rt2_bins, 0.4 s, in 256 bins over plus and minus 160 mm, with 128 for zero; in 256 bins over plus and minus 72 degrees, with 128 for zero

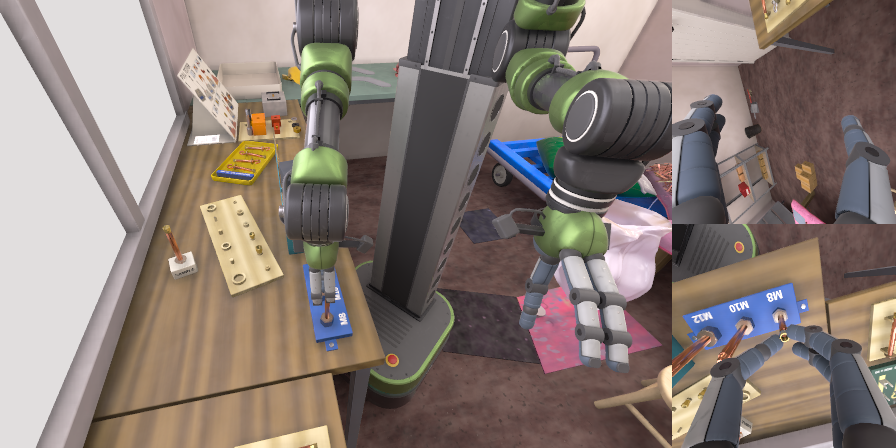R 429 67 121, 4 8 -100, 73 68 8, 6, tips 0 -9 145, 12 11 145, -12 16 146. L 380 389 272, 62 35 -71, -61 -35 -71, 126, tips 0 75 145, 12 -74 147, -12 -74 147. Base. Camera 697 317 601, -58 -49 -65, -65 76 1

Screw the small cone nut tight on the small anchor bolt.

0 124 129 128 128 128 39 255 128 128 128 128 128 128 128 128 128 128 128 128 128 128 128 0 128 128 128 128 128 128 128 128 128 128 128 128
